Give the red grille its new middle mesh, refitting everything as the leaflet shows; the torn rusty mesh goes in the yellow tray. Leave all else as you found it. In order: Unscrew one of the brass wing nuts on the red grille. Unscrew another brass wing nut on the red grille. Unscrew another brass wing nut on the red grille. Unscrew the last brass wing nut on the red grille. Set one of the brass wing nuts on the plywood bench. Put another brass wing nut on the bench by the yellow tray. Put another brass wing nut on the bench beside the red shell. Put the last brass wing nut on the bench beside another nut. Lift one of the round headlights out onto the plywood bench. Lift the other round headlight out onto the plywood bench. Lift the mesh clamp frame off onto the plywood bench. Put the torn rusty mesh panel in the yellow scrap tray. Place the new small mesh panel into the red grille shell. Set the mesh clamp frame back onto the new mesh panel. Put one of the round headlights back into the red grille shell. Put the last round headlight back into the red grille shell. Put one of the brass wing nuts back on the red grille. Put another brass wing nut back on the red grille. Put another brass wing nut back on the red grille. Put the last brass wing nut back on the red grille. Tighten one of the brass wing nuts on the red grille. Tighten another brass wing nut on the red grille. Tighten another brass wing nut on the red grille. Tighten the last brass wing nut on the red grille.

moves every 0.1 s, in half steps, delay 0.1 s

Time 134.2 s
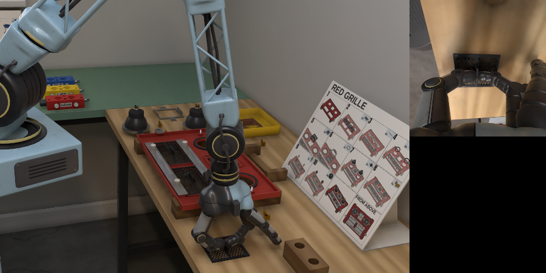C524 R519691521508600503593492535000t500486657i530613666m500509660r470614665e479511517

R500486500i500492505m500494497r500492505
R499470504i500492505r500492505
R500454520i500492505r500492505
R502448543i500493503r500493504
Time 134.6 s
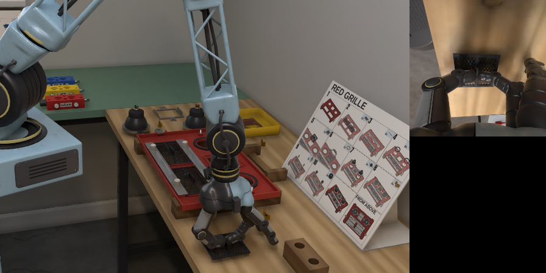C524 R519687521508600503593492535000t500486657i530603672m500509660r470605671e476508518

R505448566
R506452585500500498500
R506460593i500498501r500498500
R505470597498500498500
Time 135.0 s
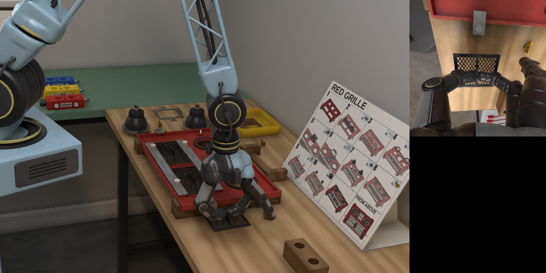C524 R520676534509600503593491535000t500486657i530596675m500509660r470598675e467501528

R507484599r500498501
R506494603
R506500603500500498500
R506500603
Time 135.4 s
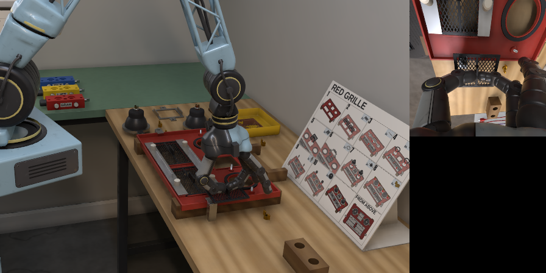C524 R520672556510600502593490535000t500486657i530595676m500509660r470596676e463499544

R506500603498498498500
R506500601
R504500601500500498500
R506498601501500496500
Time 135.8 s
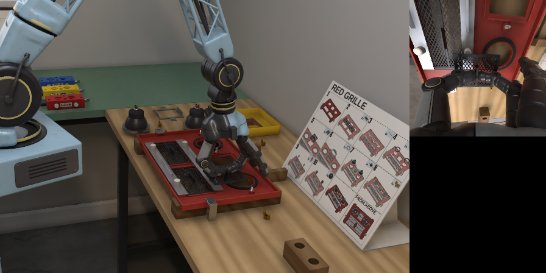C524 R521672578511599501593489535000t500486657i530595676m500509660r470596676e462501560

R506498603
R506500603498500498500
R506502601
R504508593501500496500
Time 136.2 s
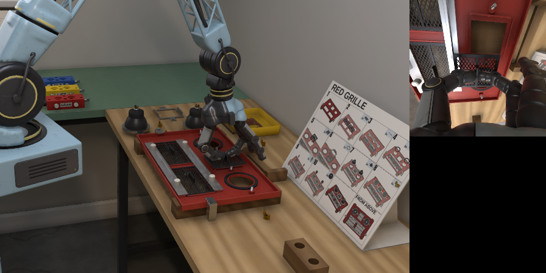C524 R522672601513599500593488535000t500486657i530595676m500509660r470596676e458504574

R504522564
R502532531500500498500
R502524509
hold
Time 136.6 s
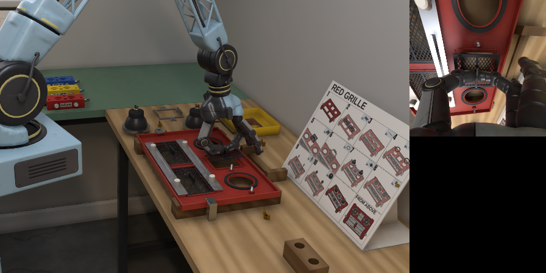C524 R522677615514599500593487535000t500486657i530595676m500509660r470596676e458509585

hold
R500498500
R500502500
R502508500
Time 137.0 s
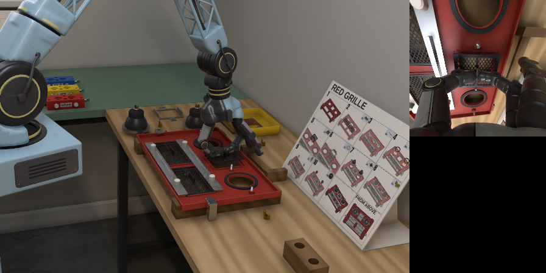C524 R522678616515599500593486535000t500486657i530595676m500509660r470596676e459510586

R504514499498500500500
R504512499
R500508500
R496504501
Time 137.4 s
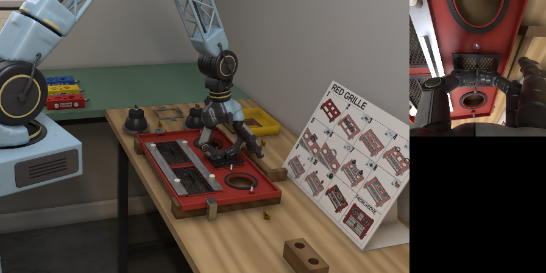C524 R523680616515599499593487535000t500486657i530595676m500509660r470596676e460512587

R496504501
R498504502501500504500
R500504500502500509500
R502506498504500509500
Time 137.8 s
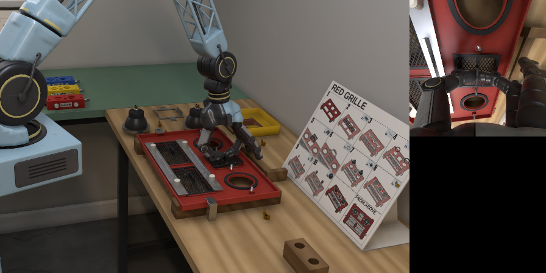C524 R522681616514599499593487535000t500486657i530595676m500509660r470596676e461512587

R500506498504500509500
hold
hold
R500500500502500500500
